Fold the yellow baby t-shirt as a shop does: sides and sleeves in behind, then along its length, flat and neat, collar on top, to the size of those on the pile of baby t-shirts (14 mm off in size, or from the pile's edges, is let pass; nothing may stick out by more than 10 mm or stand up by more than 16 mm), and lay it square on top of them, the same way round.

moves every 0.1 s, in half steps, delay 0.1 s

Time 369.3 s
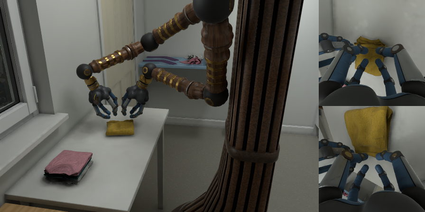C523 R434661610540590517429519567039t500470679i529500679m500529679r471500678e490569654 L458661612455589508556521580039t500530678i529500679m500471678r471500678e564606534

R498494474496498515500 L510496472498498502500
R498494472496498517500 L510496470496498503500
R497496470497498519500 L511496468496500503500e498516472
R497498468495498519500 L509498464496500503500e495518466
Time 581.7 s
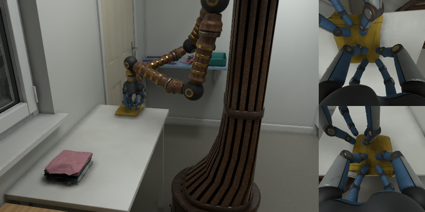C523 R457673676484557420438557554038t500471679i528500679m500529679r471500679e560595767 L463668652502600508586494550038t500529678i529500679m500471679r471500679e546620590

L502532498494500501500
L502526498
L502522500
Rm496511504r494504502 L502516498
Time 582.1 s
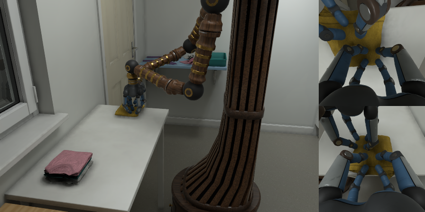C523 R457673676484557420438557554038t500471679i528500679m500529679r471500679e560595767 L463675652501600503586497551038t500529678i529500679m500472679r471500678e546620591

L502510498t500500501
L502500498i501499501r500500501
L502486498m500498501
L502470498506500499500t500501500m500498501
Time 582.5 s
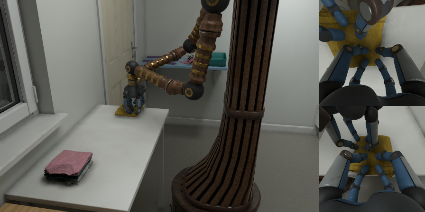C523 R457673676484557420438557554038t500471679i528500679m500529679r471500679e560595767 L463675652501600503586498551036t500528679i528501678m500472678r471500678e547620591

Rm495511503 L497460496514500498500m500498501
L477462496519500495500m500499500
Rr494504501 L449470496523500492500m500501500
L428480505519500493500m500501500
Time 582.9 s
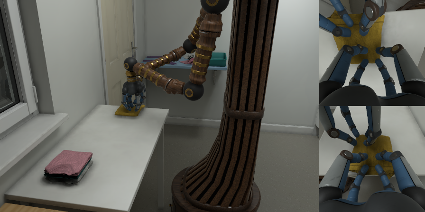C523 R457673676484557420438557554038t500471679i528500679m500529679r471500679e560595767 L461668652502599512586492550039t500529679i529500679m500471679r471500679e546620590

L417490513t500499500
L430500521496500503500
Rr494504502 L453508522487500506500
L478516518481500507500
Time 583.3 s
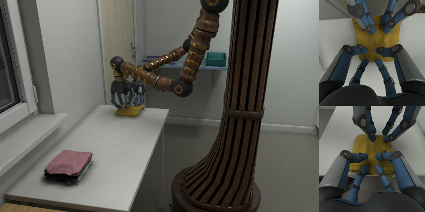C523 R457673676484558420438558554038t500471679i528500679m500528679r471500678e560595767 L445666655505598518586486549038t500529679i529500679m500471679r471500679e531616594

Rr494504503 L493526509481500507500
L500532502485500506500
L504534499490500504500
L502530498
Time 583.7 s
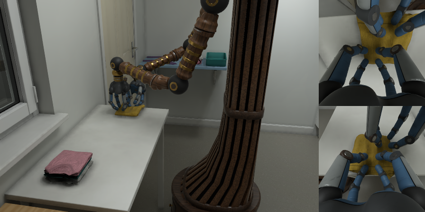C523 R457673676484557420438557554038t500471679i528500679m500528679r471500679e560595767 L441671657502600505586496550037t500528679i529500679m500471679r471500679e527615598

L502524498
L502516498t500501500
Lm500499500
Lr498500500
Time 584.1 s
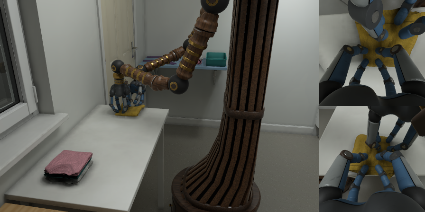C523 R457673676484557420438557554038t500471679i528500679m500529679r471500679e560595767 L441676657501600503586498551036t500528679i529500679m500472679r472500679e528615598

Lm500498500
hold
Lm500498501
Lr498499502
L502500498
L501484496504500499500t500502501
R502500500 L501470494510500498500
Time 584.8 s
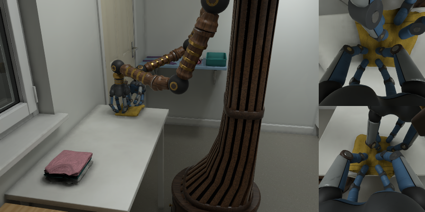C523 R457673676484557420438557554038t500471679i528500679m500529679r471500679e560595767 L441675657501600503586497550037t500528678i529500679m500471678r472500678e527615598

R502488500 L501460492518500497500
R502476498 L503460491519500495500t500499500m501500500r501500500
R504464497m498507502e496486515 L507468491515500496500m500501500
R502460502m501502501r501498499e497482517 L511478494512500496500
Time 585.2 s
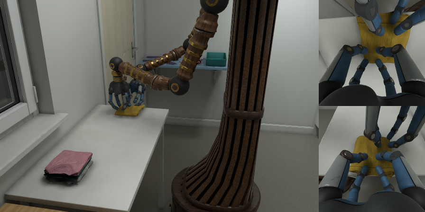C523 R457671677484558420438557554045t500471679i528500679m496536681r467503681e560594768 L441668656503599514586490550040t500530679i529500679m500471679r470499680e529616596

R498464511t500499500i501500500m503495498r503497498e496484515 L518488499508500497500
R495474519t500494500i507500500m504498497r498497498 L523494504
R496486523498502500500t500488500i512500500m503504497r491498499 L526498508498500500500
R495492531496504503500t500485500i516500500m502512499r486499500 L528496514494500503500
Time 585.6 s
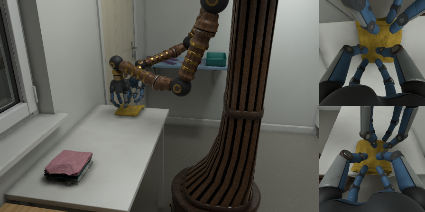C523 R457664679484558420438558554046t500469679i530500679m498535680r468501679e560591772 L445665657505598520586485549038t500529679i529500679m500471679r471499679e532616594

R492494538497506505500t500486500i516500500m500514500r485500500 L531498519490500504500
R488496542499506504500r490500500 L534502525486500502500
R487498545499506504500m500505500 L532504525486500502500
R481500549497508505500e506502501 L525508520488500504500
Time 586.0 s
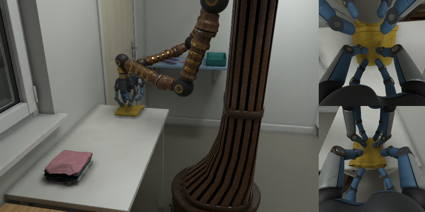C523 R454662687479555419439557555077t500452679i548500679m500548679r452500679e564591773 L451665661503599513586491550038t500529679i529500679m500471679r471499679e534617596

R480504552497508505500 L521514515490500504500
R478506550497508505500 L513520508492500501500
R473510549497510505500 L507526503494500501500
R471514549497510505500 L502530500496500501500
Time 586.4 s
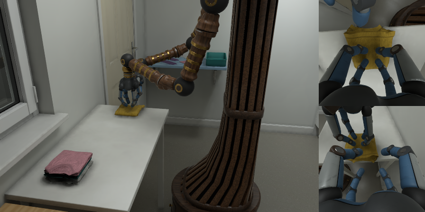C523 R449663699473552419440557557080t500451679i550500679m500550679r450500679e566592773 L455668665501600505586497551038t500529679i529500679m500472679r471499679e535617597

R471518545497508505500 L502530498496500501500
R470520541497508505500 L502528498
R469522537499510506500e477506485 L502522498
R471522533499508504500 L502514498500500502500
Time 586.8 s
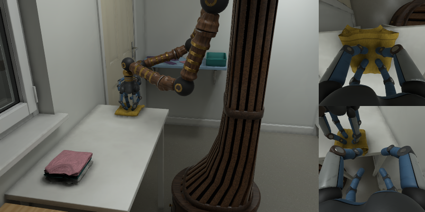C523 R442667710466549419442557559080t500451679i550500679m500550679r450500679e564595769 L455675665501600502586498551037t500528679i529500679m500472679r472500679e535617598

R472522529499508504500 Lm500499500r499500500
R475522524499508504500 L502508500
R479520520 L502508502t500501500r498500500
R486512512500504502500 L503508506
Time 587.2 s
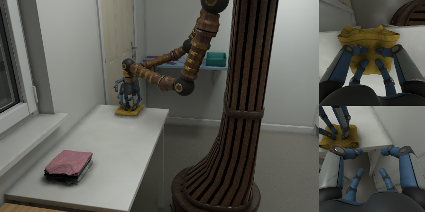C523 R436672717460546421444556561080t500451679i550500679m500550679r450500679e559596766 L455676665500600501586499551037t500528679i529500679m500472678r472500678e535617598

L504508512
L507506517m501499501r499500501
L509506521i501501500
L509506521t500502501r499501502
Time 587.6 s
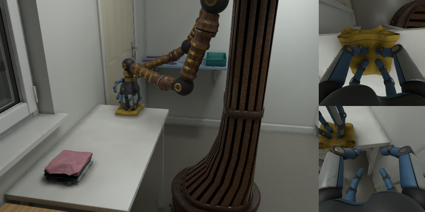C523 R434674718459546421444555562080t500451679i550500679m500550679r450500679e557596764 L456676667500600501586499551037t500528678i528500679m499471678r471499678e534617599

L508506523
L508506523t500503501m502499501
L509508521r498502501
L509508519
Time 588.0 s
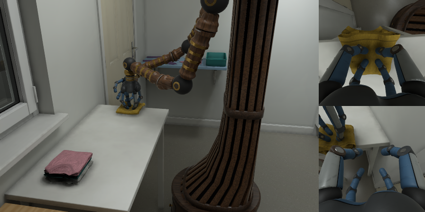C523 R434674718458546421444555562080t500451679i550500679m500550679r450500679e557596764 L456675672500600501586499551038t500528678i528500679m500471679r472499679e533616601

L509508519m501500500
L506508515t500502501
L506506509
Li501500501r498502502
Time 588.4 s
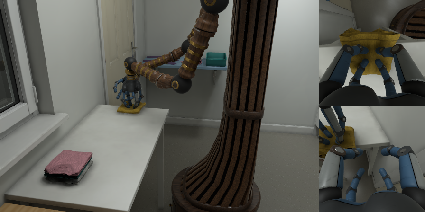C523 R434674718458546421444555562080t500451679i550500679m500550679r450500679e557596764 L457676676500600501586499551038t500529678i528500679m500471679r472499678e532615602

L504508501
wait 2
Li501500500
Lr497503501
L502504500t500502502m501499501
L502492500
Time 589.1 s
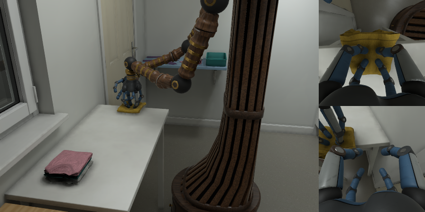C523 R434674718458546421444555562080t500451679i550500679m500550679r450500679e557596764 L458675676500600501586499551038t500529679i529500679m500471679r472500679e532615603

L504478499
L504464499500500500500
R502496498t500496500i503500500m500503500r497500500 L504458499496502503500t500502499i502500500m500498500r497500501
R500496498t500491500i508500500m500509500r491500500 L505466503493502505500t500507498i508500500m499493499r493498499
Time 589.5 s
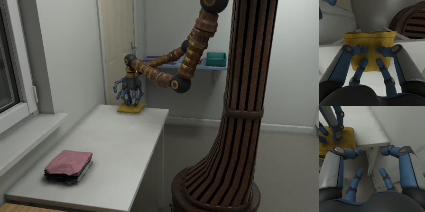C523 R434674719458546421444555562080t500450679i550500679m500550679r450500679e557596765 L458670677500600501586500551041t500531680i529500679m501470680r469502680e532615603

Rt500486500i513500500m500514500r486500500 L505480507491502506500t500512499i513500500m499487499r489498499
R498498500i512500500 L508484511489504508500t500515500i516500500m499483500r485498499
R496500501 L510484513489504510500t500516500i518500500m500482500r483499500
R498498500i503500500r497500500 L510482513488504512500t500516500i518500500m500482500r482500500
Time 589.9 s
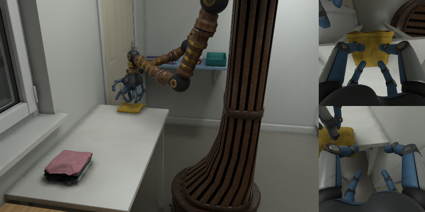C523 R433674719458546421444555562107t500437679i563500679m500563679r437500679e557596764 L459665679495600494587508548070t500545679i544500679m500456679r456500679e530614605

R498498500 L510482515484504515500t500517500i518500500m500482500r482500500
R496498501 L513482518482506515500
R496498501 L513482518482506515500r493500500
R496498501 L513482518482506515500
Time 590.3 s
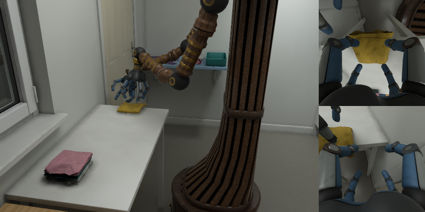C523 R432674719459546421444555562109t500436679i564500679m500564679r436500679e555596764 L461662682484597482587523543108t500564679i563500679m500437679r437500679e530613609

R498498500 L513484518480508517500
R498496500 L515486520480508517500
L515488520480506517500
L514488522479506520500
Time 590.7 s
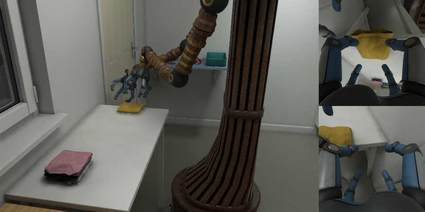C523 R431674720458546421444555562109t500436679i564500679m500564679r436500679e554595764 L463658686471591470586539534110t500565679i564500679m500436679r436500679e529611614

R502498498 L513492520479508520500
L513496520478508518500
L515498520478508518500
R502498498 L515500520479508520500
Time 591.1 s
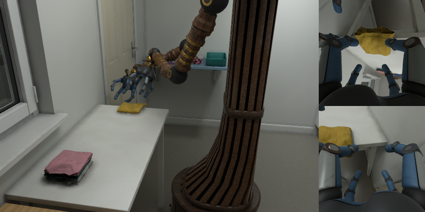C523 R431674720458546421444555562109t500436679i564500679m500564679r436500679e554595764 L465657691457579457580556521110t500565679i564500679m500436679r436500679e528608621

L513502520481508519500
L511504519480506517500
L511504517482506515500
L513506516482508515500
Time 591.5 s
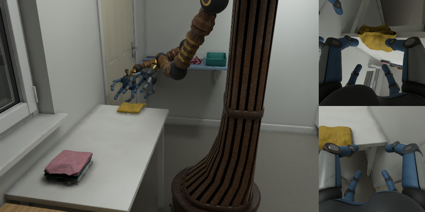C523 R431674720458546421444555562109t500436679i564500679m500564679r436500679e554595764 L467657695444565448572569507110t500565679i564500679m500436679r436500679e528605628

L512508514484506515500
L510510513486506514500
L508510513486506512500
L508510511486506512500
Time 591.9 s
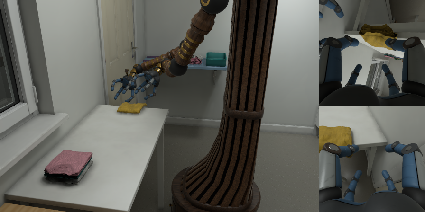C523 R431674720458546421444555562109t500436679i564500679m500564679r436500679e554595764 L469659698435551444564576495110t500565679i564500679m500436679r436500679e529601636

L507510509489504510500
L507508507491504507500
L507510505493504505500
L504524501497502505500
